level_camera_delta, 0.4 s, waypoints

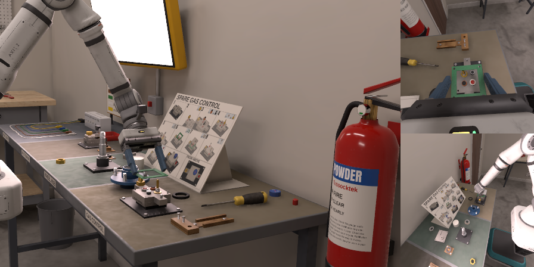R -134 358 1363, 34 75 -56, -86 0 -51, 79. Camera 465, 1 18 98, 100 -3 0

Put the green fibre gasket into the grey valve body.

R508533484501500500495
